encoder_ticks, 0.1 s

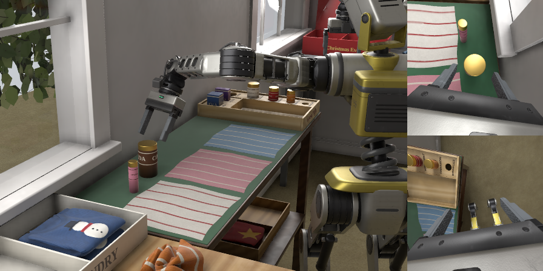R joints 119 5 -97 66 118 -98 61, 465 14 271, 0 0 -100, 0 -100 0, 110. L joints 71 143 -88 113 70 -88 114, -19 652 123, -42 35 -84, 64 77 0, 80. Torso joints 297. Base. Camera -1559 476 678, 94 2 -34, 2 -100 1
3397,2101,947,2795,3387,934,2745,110,2853,3672,1052,3333,2839,1046,3344,80,297,0,0,2048

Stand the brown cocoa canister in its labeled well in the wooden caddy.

3397,2101,947,2795,3387,934,2745,110,2860,3673,1026,3323,2827,1067,3341,75,297,0,0,2048
